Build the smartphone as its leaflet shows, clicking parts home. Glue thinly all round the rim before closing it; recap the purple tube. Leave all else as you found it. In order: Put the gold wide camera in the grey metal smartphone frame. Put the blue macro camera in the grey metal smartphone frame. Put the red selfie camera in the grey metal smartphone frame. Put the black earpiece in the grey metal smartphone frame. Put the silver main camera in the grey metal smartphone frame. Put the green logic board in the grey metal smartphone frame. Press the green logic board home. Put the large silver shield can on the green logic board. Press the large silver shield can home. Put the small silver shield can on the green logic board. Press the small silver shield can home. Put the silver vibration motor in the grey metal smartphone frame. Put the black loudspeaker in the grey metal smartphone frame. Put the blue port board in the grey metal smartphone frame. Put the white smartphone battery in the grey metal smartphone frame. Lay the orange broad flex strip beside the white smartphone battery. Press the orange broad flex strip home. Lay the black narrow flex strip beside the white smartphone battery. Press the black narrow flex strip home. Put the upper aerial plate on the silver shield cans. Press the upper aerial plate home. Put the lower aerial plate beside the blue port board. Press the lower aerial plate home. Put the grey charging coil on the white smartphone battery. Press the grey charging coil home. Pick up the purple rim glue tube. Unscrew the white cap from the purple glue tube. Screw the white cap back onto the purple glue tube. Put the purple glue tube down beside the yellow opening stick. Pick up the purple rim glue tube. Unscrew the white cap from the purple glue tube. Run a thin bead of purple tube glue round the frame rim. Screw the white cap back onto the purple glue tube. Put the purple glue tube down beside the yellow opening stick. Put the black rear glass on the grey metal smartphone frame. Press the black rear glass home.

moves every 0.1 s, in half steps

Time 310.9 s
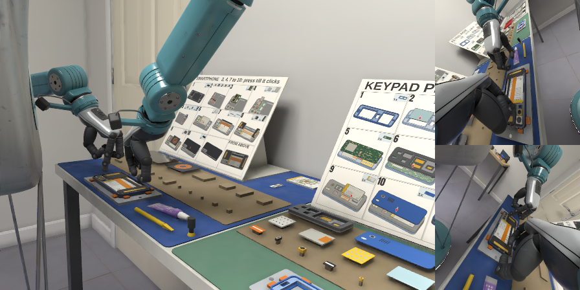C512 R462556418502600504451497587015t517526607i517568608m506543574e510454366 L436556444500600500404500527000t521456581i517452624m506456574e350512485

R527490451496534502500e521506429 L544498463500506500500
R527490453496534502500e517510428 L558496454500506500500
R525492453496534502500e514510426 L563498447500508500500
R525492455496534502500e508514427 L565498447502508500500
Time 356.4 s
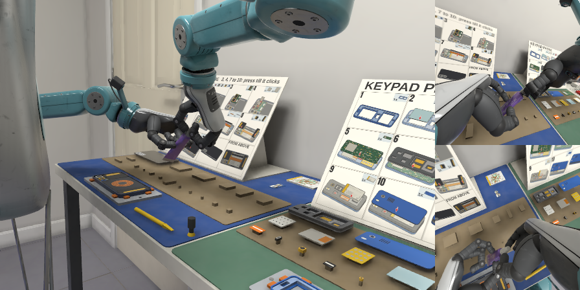C512 R486534427447567551573568487006t517528607i519554608m507543574e523479340 L482541431553554435422500437007t518469607i519439609m506455563e365522454

Rt500504499i500499499m500500499
Rt501506498i501497498m500500497
Rt501506498i501496498
Ri501496498m500500497
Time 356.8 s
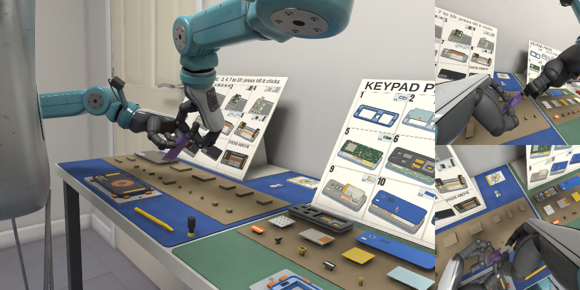C512 R486534427447567551572568487002t517532606i519554608m507543572e523479340 L482542431553554435423500437007t519469607i518439608m506455563e365522454

Rm500500497
Ri501494497m500500497
Rt501503498m500500497
Rt501504497i501493496m500500497
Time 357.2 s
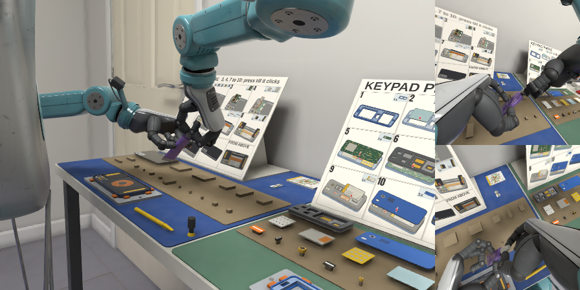C512 R486534427447567551573568487001t517533607i519554608m507544568e523479340 L482542431553554435423500437007t519470607i518439608m506455563e365522454

Rm500500497
Rm500500497
Rt501502499i501495497
Rt500501499i500498499m500500501
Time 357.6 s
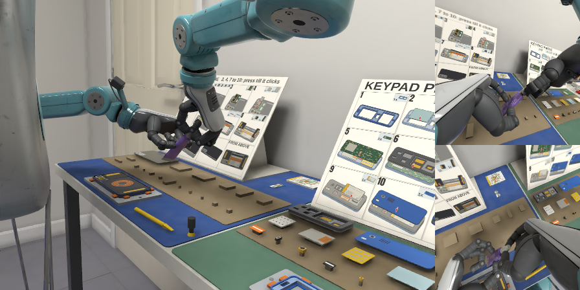C512 R486534427447567551573568487001t517533607i519555608m507544565e523479339 L482542431553554435423500437007t519470607i518439608m506455563e365522454

Rt500499500i500501500
Rt500498500
Rt500497500i500503500
Ri500503500 Lt498488496
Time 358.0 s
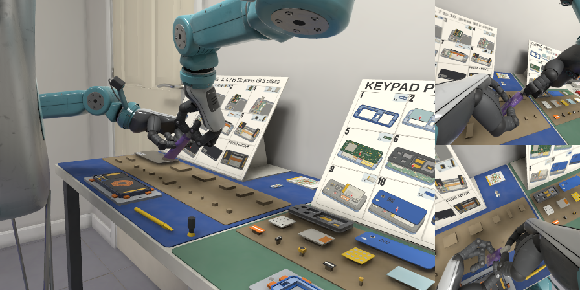C512 R486534427447567551573568487004t517531607i519556608m507544566e523479339 L482541431553554435423500437007t519470607i518439608m506455563e365522454

Rt500496500i499504500
Rt501496500i500503500
Ri500502500
Lt500486494
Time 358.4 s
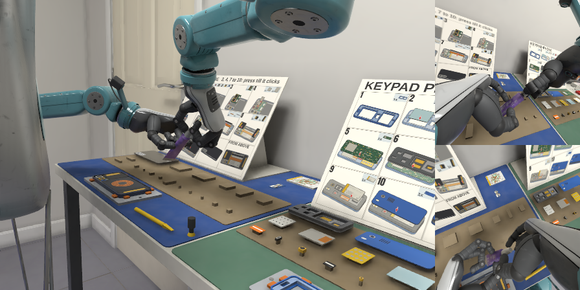C512 R486534427447567551573568487010t517526607i519560608m507544566e523479340 L482541431553554435422500437008t517470608i519439608m506455563e365522454

Rt500502500i499503500m500500503
Rt500504500m500500505
Rt500505499m500500506
R500500504
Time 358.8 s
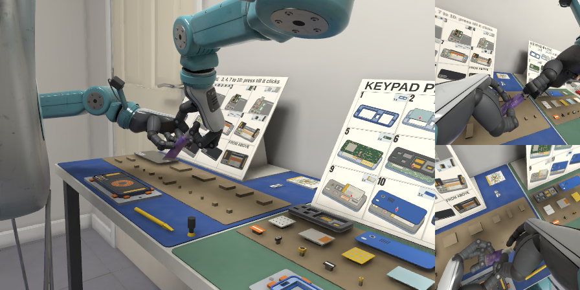C512 R486534427447567551572568487009t517529607i518563608m507543571e523479340 L482541431553554435422500437008t517470608i519440608m506455563e365522454

R503498506
Rt500501500
hold
hold
Rt500499500i501494500m499500502
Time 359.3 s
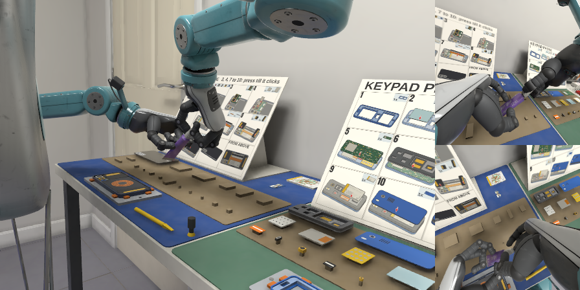C512 R486534427447567551572568487007t517531607i518563608m507543573e522479340 L482541431553554435422500437008t517470608i519440608m506455563e365522454

hold
hold
Ri500494499
Ri500494499
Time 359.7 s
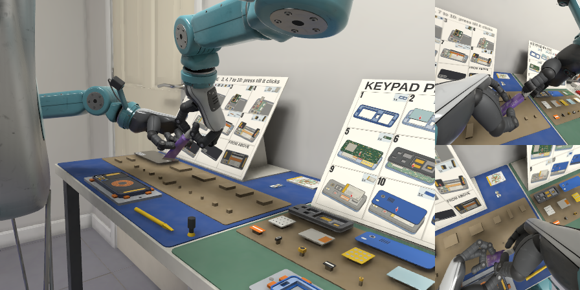C512 R486534427447567551572568487004t517530606i519555608m506543574e522479340 L482541431553554435422500437008t517470608i519440608m506455563e365522454

hold
Rt500503499i500499499m500500499
Rt501505498i501498498m500500498
Rt501507498i501496497m500500497
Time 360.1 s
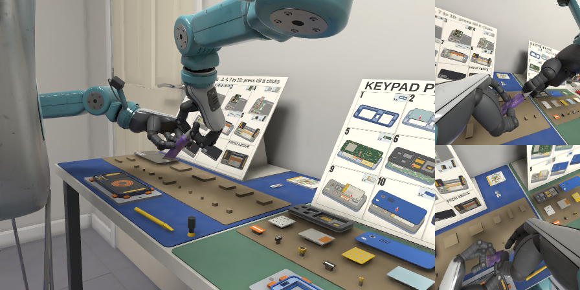C512 R486534427447567551572568487002t518532606i519555608m506543573e522479340 L482541431553554435422500437008t517470608i519440608m506455563e365522454

Rm500500497
Ri501494496m500500497
Rm500500497
Rm500500497 Li503517488
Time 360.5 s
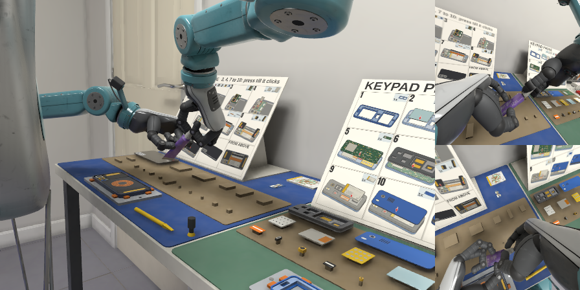C512 R486534427447567551572568487001t518533607i519555608m506544569e522479340 L482542431553554435422500437008t517470608i519440608m506455563e365522454

hold
Rt500503497m500500497
R500500500502498500500
R500500502511488491500m500500497
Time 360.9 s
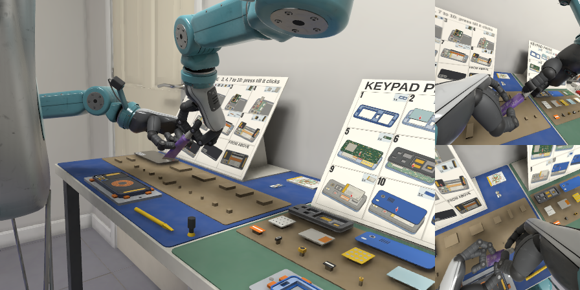C512 R486534427446567552573567489001t518533607i519555608m506544566e523479340 L482541431553554435423500437008t518470608i519439608m506455563e365522454

R500502502522474480500e506498479
R502502502534456464500m500501498
R502500502546442455500
R502500502551436450500
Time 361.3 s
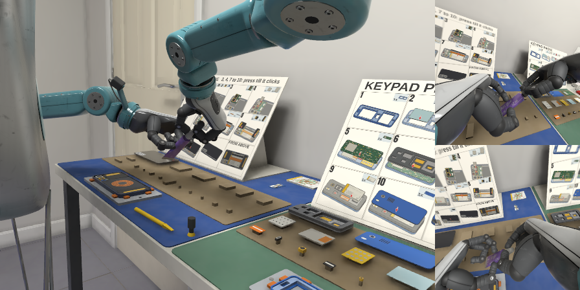C512 R486534428446567551584544531001t519533606i519555608m506544564e524479333 L482542431553554435423500437008t518470608i519439608m506455563e365522454

R502498502553434448500m500501499e502518439
R500498502553434448500
R500498504553434448500
R502500504555434448500
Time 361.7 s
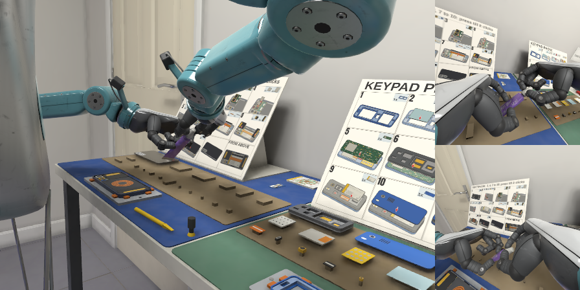C512 R486533428446567551565494576002t519533606i519555608m506545563e524484322 L482541432553554435423500437008t518470608i519439608m506455563e365522454

R502498502555434448500
R502500502553434448500t498503498
R502500500553434448500
R502502500553434448500
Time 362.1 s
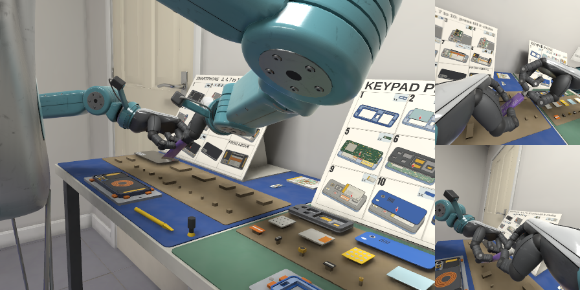C512 R485533428446567551513446583000t520535606i520550605m506545563e520493316 L482541431553554435423500437008t518470608i519439608m506455563e365522454

R504502500553436448500t498505498i500496499
R504500502553436450500t499505498i500497500
R504500502553434450500
R502500502553434448500t499505498i501496499
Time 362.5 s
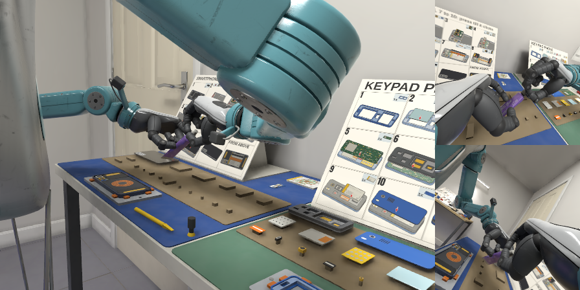C512 R485533428446567552456426550000t520536605i520550606m506545563e515500324 L482542432553554435423500436008t518471608i518439608m506455563e365522454

R502500502551436450500
R504498502542448459500 Lt498485493
R504498504529462469500t499505498i500495498
R500498504516478482500i500497498
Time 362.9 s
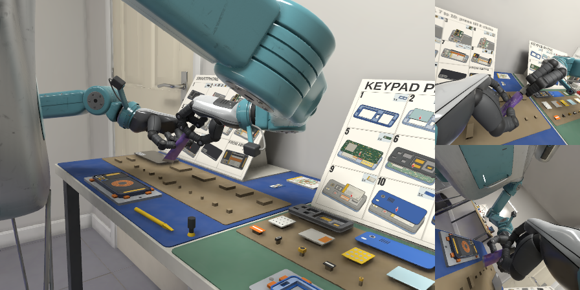C512 R485533428447567552426433510000t519538605i520548606m506545563e514498337 L482541432553554435423500436008t518470607i519439608m506455563e365522454

Rt500505498
Rt500505498
R502498502
hold
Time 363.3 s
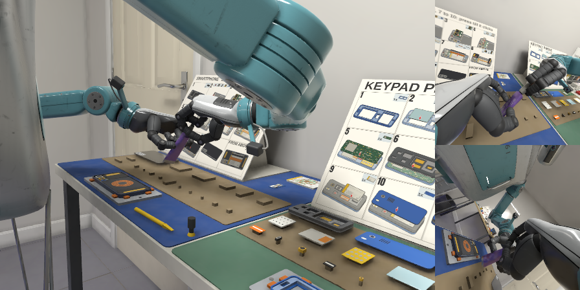C512 R485533428446567551425434508000t519538605i520549606m506545563e514498339 L482541431553554435423500437008t517470607i519439608m506455563e365522454

hold
R500500500i500497499 L500500500500500500500
Rt499501500i499501500m500499503
Rt499495502i498509501m500498507
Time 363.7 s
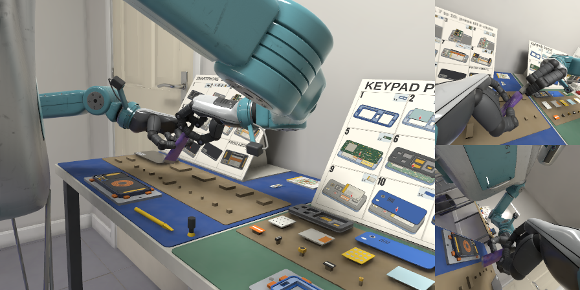C512 R485533428447567552425434508000t518538606i520550607m506545565e514498338 L482541431553554435423500437008t517470607i519439608m506455563e365522454

Rt499492501i498514501m500499507
Rt500492501i498513501
Rt500496500i498510501m500500503
Rm500500504
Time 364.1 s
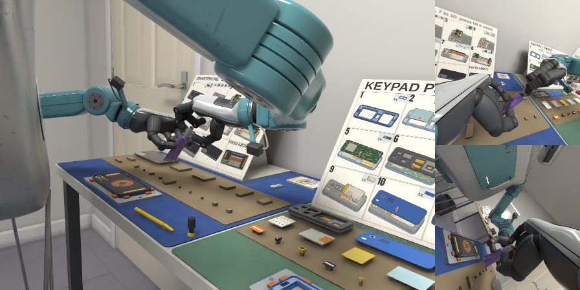C512 R485533428447567552425434508009t518531607i517565608m506544571e514498338 L482541431553554435423500437008t516470607i519439608m506455563e365522454

Ri500501500
Ri500498500
Rm500500501
Ri500498500m500500501
hold
Ri500499500 Lt502487494
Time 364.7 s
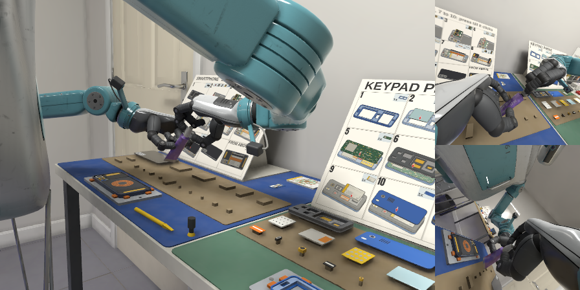C512 R485533428446567552425434508008t518531606i518564608m506543574e514498339 L482541431553554435423500437008t516470607i519439608m506455563e365522454

hold
R504496496
R515482486
R522472478502498498500
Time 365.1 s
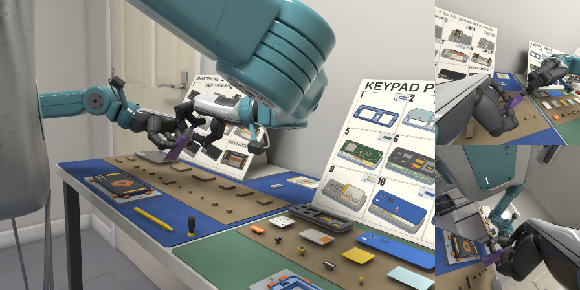C512 R486532426447567552425434509008t518531606i518564608m506543574e515497337 L482541431553554435423500437008t517470607i519439608m506455563e365522454

R518476480507490493500
R511488489513482487500
R504496498518478482500
R502500500520476482500
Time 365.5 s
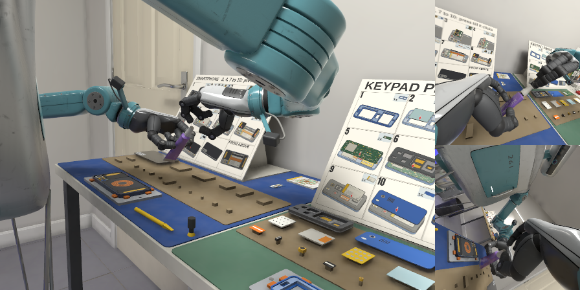C512 R489528424447567552420440495008t518531606i518564608m506543574e517494338 L482541431553554435423500437008t517470607i519439608m506455563e365522454

R502500498520474482500
R500500498520474480500
R500500500520474478500
R500500500520474480500
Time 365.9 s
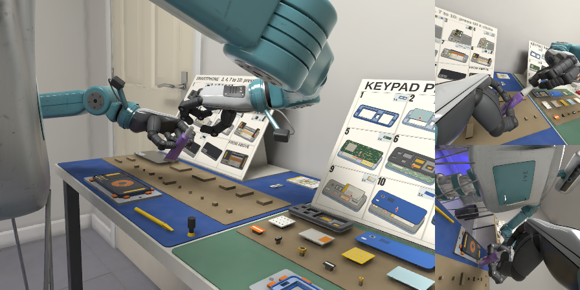C512 R489528423446567552416454471008t518531606i518564608m506543574e516491344 L482541431553554435423500437008t517470607i519439608m506455563e365522454

R500500500520474480500
R500500500520474480500
R500500500520474480500
R500500500520474480500
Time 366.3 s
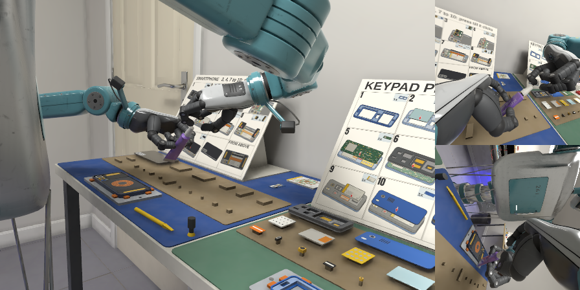C512 R489528423446566552418472450008t518531606i518564608m506543574e516488348 L482541431553554435423500437008t517470607i519439608m506455563e365522454

R500500500520474480500
R500500500520474480500
R500500500520474480500
R500500500520474480500
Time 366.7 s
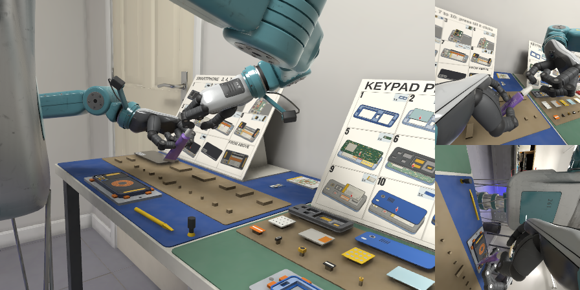C512 R489528423446566552427493432008t518531606i518564608m506543574e516486351 L482541431553554435423500437008t517470607i519439608m506455563e365522454

R502500498520474480500
R500500498520476480500
R500500500520476480500
R500500500520474480500
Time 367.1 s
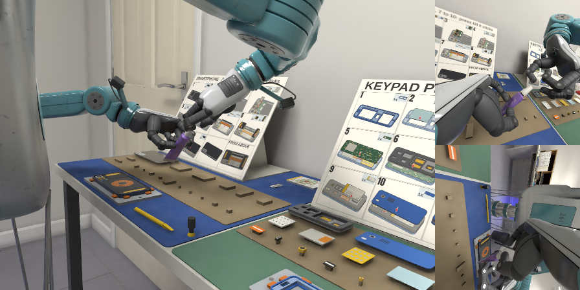C512 R490528423446566552440513421008t518531606i518564608m506543574e517483351 L482541431553554435423500437008t517470607i519439608m506455563e365522454

R500500500520474480500
R502500498520474480500
R502500498520474480500
R500502500520474480500
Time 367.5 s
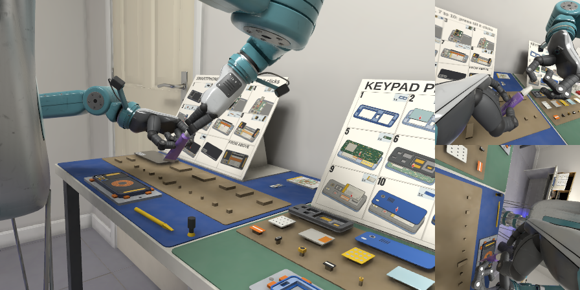C512 R490528423446567551460533415008t518531606i518564608m506543574e518480351 L482541431553554435423500437008t517470607i519439608m506455563e365522454

R500500500520476480500
R500500500520476480500
R500500500520474480500
R500500500520474480500
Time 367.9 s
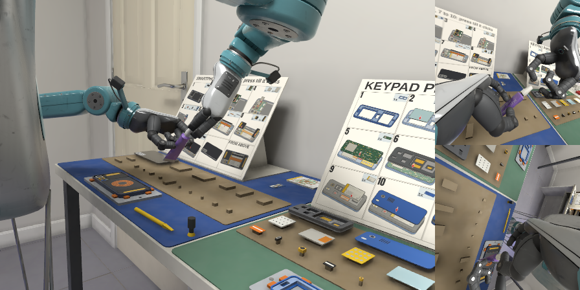C512 R490529423446567551482550415008t518531606i518564608m506543574e519479350 L482541431553554435423500437008t517470607i519439608m506455563e365522454

R500500498520474480500
R500500498520474480500
R500500500520474480500
R502500500520474480500
